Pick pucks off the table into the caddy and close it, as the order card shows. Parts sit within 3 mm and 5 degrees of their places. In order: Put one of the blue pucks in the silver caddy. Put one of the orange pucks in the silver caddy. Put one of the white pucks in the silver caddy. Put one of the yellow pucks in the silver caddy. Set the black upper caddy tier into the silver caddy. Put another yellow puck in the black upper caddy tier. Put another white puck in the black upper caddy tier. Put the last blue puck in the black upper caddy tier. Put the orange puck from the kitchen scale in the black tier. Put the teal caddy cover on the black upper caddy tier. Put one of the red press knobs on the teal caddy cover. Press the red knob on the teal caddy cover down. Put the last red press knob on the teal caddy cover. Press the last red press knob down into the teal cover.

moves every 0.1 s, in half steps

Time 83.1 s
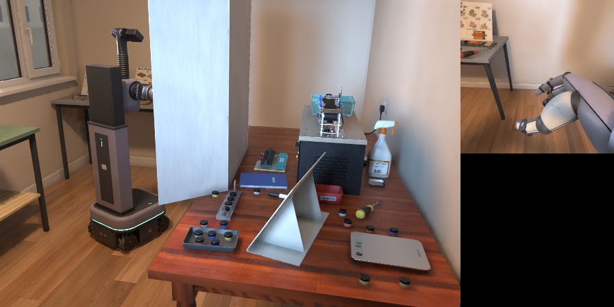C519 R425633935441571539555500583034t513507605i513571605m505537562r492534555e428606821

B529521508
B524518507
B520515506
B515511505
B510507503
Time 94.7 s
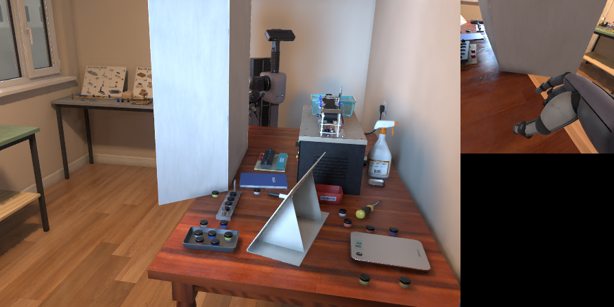C519 R536645848534573441413500450041t513502605i513576605m505537562r492534555e481605931

B514500500
B527501500
B540502500
B550502499
B558502499
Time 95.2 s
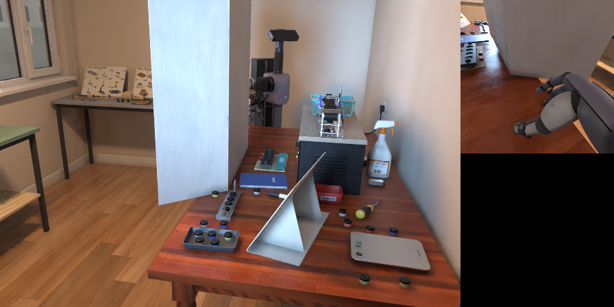C519 R543645835534573441413500450041t513502605i513576605m505537562r492534555e489605917

B564502499
B567502499
B568502499
B566502499
B563502499
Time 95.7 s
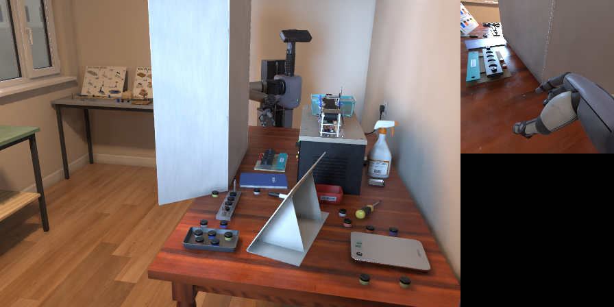C519 R559645805534573441413500451041t513502605i513576605m505537562r492534555e505605888

B556502499
B548502499
B538501499
B527501500
B515500500
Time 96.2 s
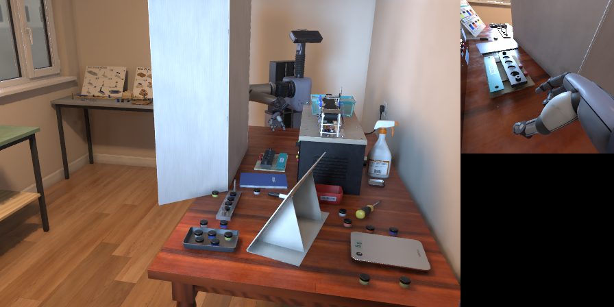C519 R570646784533573441413500451041t513502605i513576605m505537562r492534555e516605868

hold
hold
hold
hold
hold
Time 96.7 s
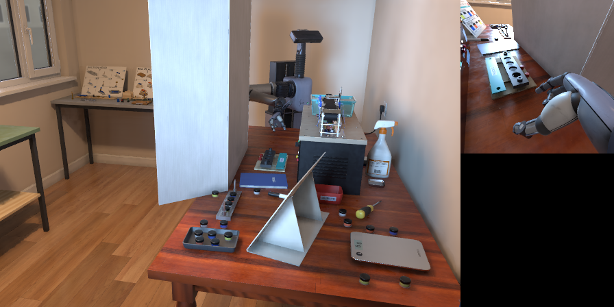C519 R570645783534573441413500451041t513502605i513576605m505537562r492534555e517605866

hold
hold
R493500478500510500500
R483504451502522500500
R474508421502534500500
R468512404504542501500
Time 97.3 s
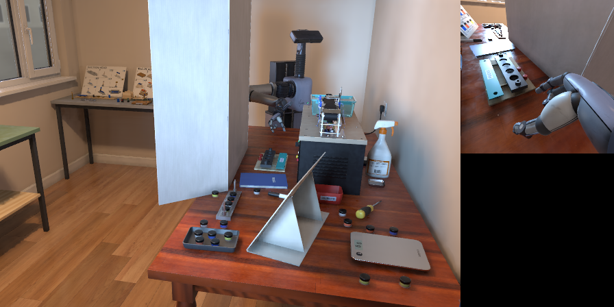C519 R567646777529574439409501459041t513502605i513576605m505537562r492534555e519606861

R464514396504546501500
R463516392504548501500
R463516392504550501500
R463516390501550502500
R463520390501550502500
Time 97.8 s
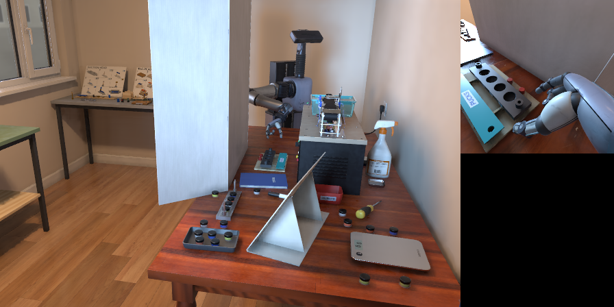C519 R559649756508576435401501489041t513502605i513576605m505537562r492534555e530608843

R465524392501550502500
R468528404501546502500
R474530421502538500500
R483522451502526500500
R492512475
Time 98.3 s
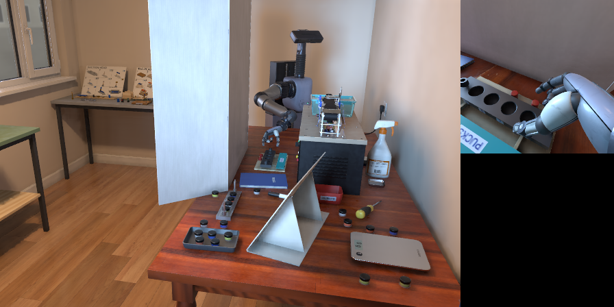C519 R553655738489577437401500517041t513502605i513576605m505537562r492534555e548611829

hold
hold
hold
hold
R495510480498500501500
R491524461
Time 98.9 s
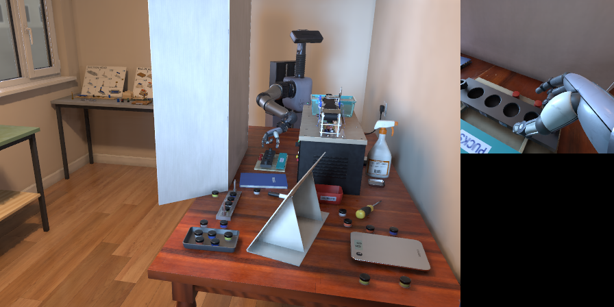C519 R552656737488577437402500520041t513502605i513576605m505537562r492534555e551612827

R491540454
R492548459
R495546472
R496540483
R498526491
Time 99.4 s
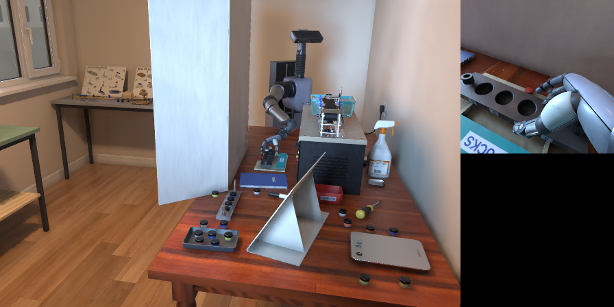C519 R551664729487576437402500520041t513502605i513576605m505537562r492534555e561616824

hold
hold
hold
hold
Rt500503500i500495500
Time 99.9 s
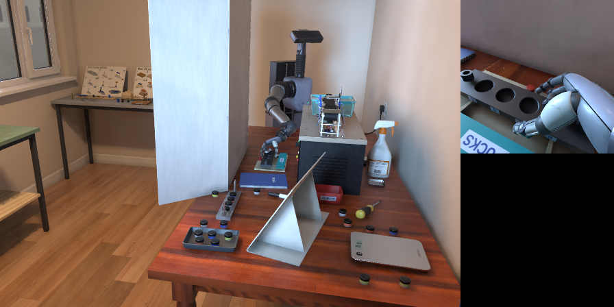C519 R550666729487576437402500520041t513502605i513576605m505537562r491533555e562617823

Rt500504500
Ri500495500
Rt500503500i500495500
Rt500503500i500495500
Rt500501500i500498500
Rt500506500i500493500m500500499r500501499
Rt501512500i501487499m500500497r500500498
Rt501514499i502486498r500500497
R503500511t501515499i502485498m500500497
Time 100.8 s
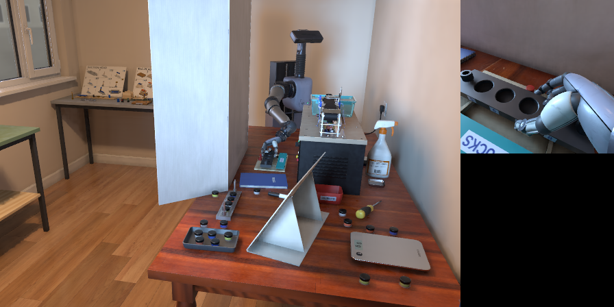C519 R550666729487576437402500520033t513506605i513568605m505537560r491534553e562617823

R507500522i501486498m500500497r500500498
R509500531r500500498e459502515
R508500535t500516498m500500497r500500498
R506500526
R504500517m500500498r500501498
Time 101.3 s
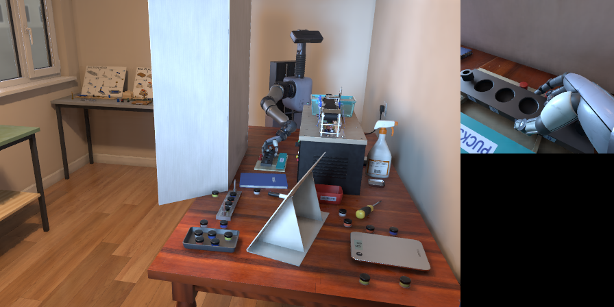C519 R551666733487576437402500520033t513506605i513568605m505537556r491534550e556617825

Rt499515499m500500498r500501498
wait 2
Rt500516499m500501499r500501499
Rt500512499i501490499
Rt500504500i500496500m500499500
Rt500499500i500501500m500499501r500499501
Rt500498500i500502500
Rt500497500i500503500
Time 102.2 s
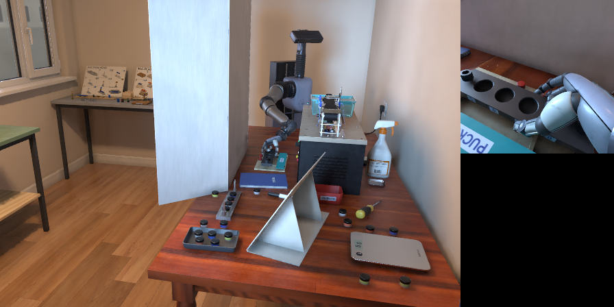C519 R552666734487576437402500520037t513504604i513570605m505537554r491534548e555617826

Rt500496500i500504500
Ri500506500m500500504r501500502
Rt499500500m500500505
R500498500m500500505r501500507
R499500489m500500504
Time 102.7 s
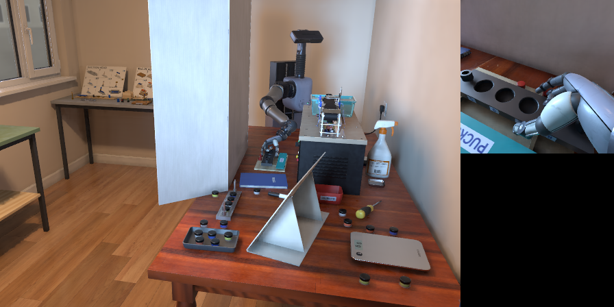C519 R552666734487576437402500520041t513502604i513576605m505537559r492534553e555617826

R497500479500502500500m500500503r500500507
R496502468m500500502r500501505
R496502466r500501504
R498502475m500500501
hold
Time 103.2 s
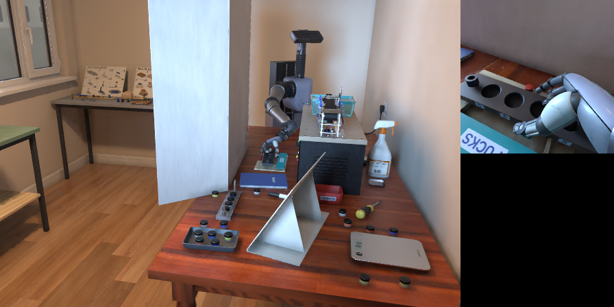C519 R551666729486577438402499521041t512502604i513576605m505537562r492534559e562617823

Rr500499500
R501502496
Rr499500498
hold
hold
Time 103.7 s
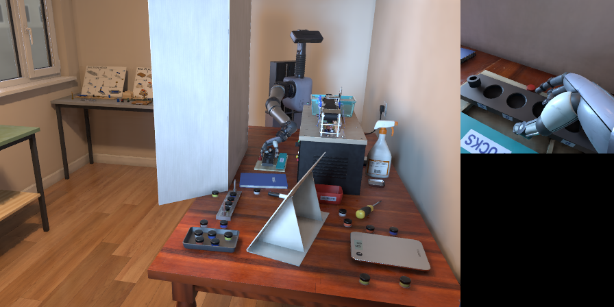C519 R551666728486577437402500521041t512502604i513576605m505537562r491534558e564618823

R501502496509494496500r500500499
R501502494520490495500r500500499
R501502494520490495500r500500498
Rr501500498
hold
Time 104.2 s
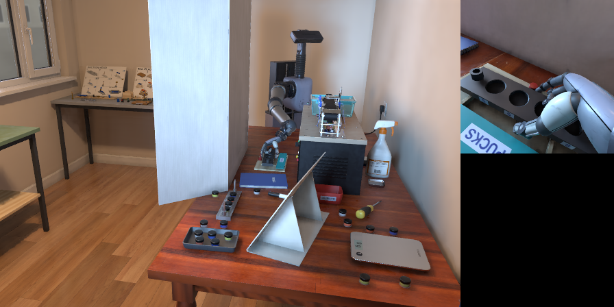C519 R551667728491583444401500516041t512502604i513576605m505537562r491534555e567617822

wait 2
Rr500499500
Rt500504500i500496500
Ri500495500
Rt500504500i500495500
Rt500504500i500495500
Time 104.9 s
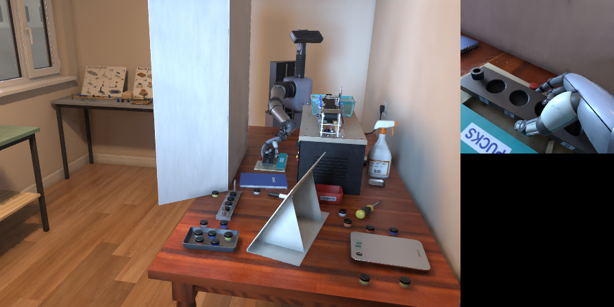C519 R551667728491583445401500516035t512507604i513571605m505537562r492533555e567617822

Ri499500500
Rt500499500i500499500
Rt501509500i501489500m500500499r500501499
Rt501520498i502477497m500500497r500500498
R501494502t502529495i503471494r500500497
R502474507500496500500m500500497
R502452515500492500500t502530493i503471492m500500497r500500498
